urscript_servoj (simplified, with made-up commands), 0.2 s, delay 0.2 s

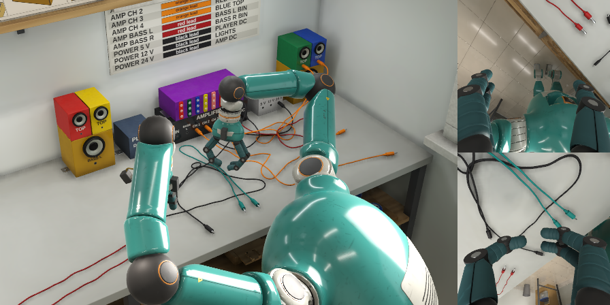R joints 105 111 -46 128 126 -93 -127, 363 -295 101, 2 17 -98, -100 6 -1, 20, tips 0 -19 130, 12 18 131, -12 18 131. L joints 157 74 -73 105 -47 113 -14, 372 167 258, 0 0 -100, 0 -100 0, 126, tips 0 75 145, 12 -74 147, -12 -74 147. Torso joints 323. Base. Camera -79 1242 1231, 22 -80 -56, -96 -28 2
right: servoj([1.8331, 1.9458, -0.7958, 2.2279, 2.1944, -1.6183, -2.2108])
right: rq_move(215)
right: set_thumb([0.000, -0.019, 0.130])
right: set_index([0.012, 0.018, 0.131])
right: set_middle([-0.012, 0.018, 0.131])
left: servoj([2.7425, 1.2938, -1.2726, 1.8309, -0.8118, 1.9747, -0.2434])
left: rq_move(0)
left: set_thumb([0.000, 0.075, 0.145])
left: set_index([0.012, -0.074, 0.147])
left: set_middle([-0.012, -0.074, 0.147])
set_torso([0.323])
set_base([0.000, 0.000, 0.0000])

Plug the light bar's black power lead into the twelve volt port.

right: servoj([1.9308, 1.5628, -0.8253, 2.2262, 2.1549, -1.7023, -2.4455])
right: set_thumb([0.000, -0.019, 0.129])
right: set_index([0.012, 0.017, 0.131])
right: set_middle([-0.012, 0.017, 0.131])
left: servoj([2.7393, 1.2952, -1.2733, 1.8333, -0.8126, 1.9718, -0.2444])
set_torso([0.324])
set_base([0.000, 0.000, 0.0002])
